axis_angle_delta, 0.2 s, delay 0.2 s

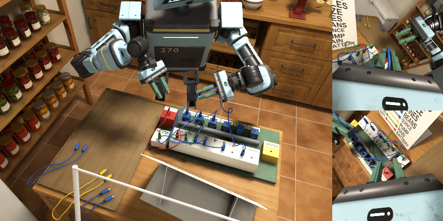R 510 -83 265, 44 47 -76, 67 -74 -7, 31. L 537 64 283, 9 -92 -37, -87 -25 41, 12. Base. Camera 1311 -75 1023, -68 0 -73, 0 100 1

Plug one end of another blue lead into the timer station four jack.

right position: 1.6 -9.7 -2.7; rotation: -0.13 0.64 -0.76 17.3
left position: -0.4 4.6 -2.5; rotation: 0.80 -0.55 0.22 17.9; gripper: 0.0
base: 0.0 0.0 0.0
